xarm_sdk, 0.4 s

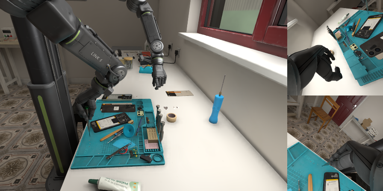R 159 -321 849, -3 -2 -100, -100 0 3, 1, tips 13 30 105, 19 40 105, 6 47 106, -8 35 52, -18 33 47. L 434 -70 846, -6 0 -100, -13 99 1, 14, tips 14 -21 91, 14 -59 92, 5 -37 63, -8 -33 55, -18 -33 50. Base. Camera 324 -808 1180, 6 89 -45, 100 -6 2
right.set_servo_cartesian([159.5, -320.7, 848.8, 178.3, -1.2, -89.8])
right.set_gripper_position(10)
right.move_thumb(12.8, 29.7, 104.6)
right.move_index(19.1, 39.6, 104.7)
right.move_middle(5.7, 46.8, 105.5)
right.move_ring(-8.3, 34.7, 51.6)
right.move_little(-18.3, 33.3, 46.6)
left.set_servo_cartesian([434.0, -70.2, 845.5, 179.6, -3.2, -172.7])
left.set_gripper_position(152)
left.move_thumb(14.0, -20.6, 90.6)
left.move_index(14.2, -58.5, 91.8)
left.move_middle(5.4, -36.7, 62.5)
left.move_ring(-8.0, -33.4, 55.4)
left.move_little(-18.1, -32.8, 49.7)
base.move(0.0, 0.0, 0.0)

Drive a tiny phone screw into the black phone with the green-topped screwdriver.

right.set_servo_cartesian([160.4, -320.7, 829.9, 178.4, -1.2, -89.8])
right.set_gripper_position(0)
right.move_thumb(12.6, 33.9, 103.6)
right.move_index(19.0, 39.2, 104.9)
right.move_middle(5.1, 43.2, 103.8)
right.move_ring(-8.3, 34.8, 51.6)
right.move_little(-18.1, 33.3, 46.5)
left.set_servo_cartesian([433.9, -70.2, 845.6, 179.7, -3.3, -172.7])
left.set_gripper_position(150)
left.move_thumb(14.0, -20.4, 90.6)
left.move_index(13.6, -57.9, 92.0)
left.move_middle(5.4, -36.7, 62.6)
left.move_ring(-8.1, -33.5, 54.9)
left.move_little(-17.8, -32.3, 49.9)
base.move(-0.1, -0.1, 0.0)
